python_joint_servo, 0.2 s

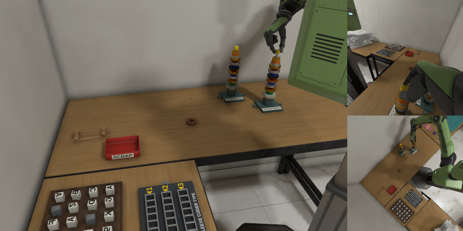R joints -53 126 78 72 86, 398 -378 279, -43 19 -88, 41 91 0, 7, tips 16 32 125, 15 63 125, 6 45 64, -10 42 57. Torso joints 749. Base. Camera -159 684 704, 63 -53 -56, -66 -75 -2
arm.servo_j([-0.918, 2.196, 1.364, 1.251, 1.499])
arm.gripper.move(0.007)
arm.move_thumb(0.016, 0.032, 0.125)
arm.move_index(0.015, 0.063, 0.125)
arm.move_middle(0.006, 0.045, 0.064)
arm.move_ring(-0.010, 0.042, 0.057)
torso.move(0.749)
base.move(0.000, 0.000, 0.000)

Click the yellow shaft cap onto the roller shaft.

arm.servo_j([-0.935, 2.216, 1.357, 1.274, 1.460])
arm.gripper.move(0.000)
arm.move_thumb(0.016, 0.039, 0.123)
arm.move_index(0.016, 0.056, 0.123)
arm.move_ring(-0.010, 0.041, 0.057)
